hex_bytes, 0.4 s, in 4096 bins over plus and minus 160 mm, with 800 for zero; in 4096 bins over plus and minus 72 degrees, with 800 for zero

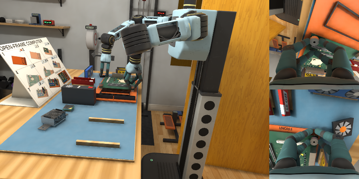R -177 339 1177, -8 100 -1, -9 1 100, 2, tips 19 -10 129, 19 9 128, -19 17 131, -19 -17 131. L 4 338 992, -7 98 19, -94 0 -34, 18, tips 19 18 130, 19 -17 131, -19 -7 127, -19 7 127. Base. Camera 396, 2 35 94, 100 -6 0

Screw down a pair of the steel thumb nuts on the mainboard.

7B88987FE790801CD2EF88007BC80F80086782080085C81E80079F8238367637F88FE803CC7F5980285A8258007588398007D9803800827803800800800
